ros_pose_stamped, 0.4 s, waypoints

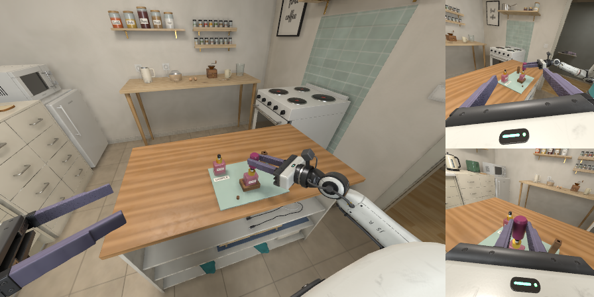R 496 -333 969, 91 32 -25, 33 -94 0, 35. L 402 98 1085, 33 -94 -10, -89 -35 29, 128. Camera 149 -36 1354, 72 -33 -60, -42 -91 0
right_pose: {position: {x: 0.4962, y: -0.3326, z: 0.9691}, orientation: {x: -0.780, y: -0.135, z: -0.602, w: 0.102}}
right_gripper: {position: 0.0349}
left_pose: {position: {x: 0.4016, y: 0.0983, z: 1.0850}, orientation: {x: 0.663, y: -0.335, z: 0.483, w: 0.464}}
left_gripper: {position: 0.1280}

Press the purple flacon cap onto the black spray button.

right_pose: {position: {x: 0.4971, y: -0.3326, z: 0.9656}, orientation: {x: -0.781, y: -0.135, z: -0.602, w: 0.103}}
right_gripper: {position: 0.0005}
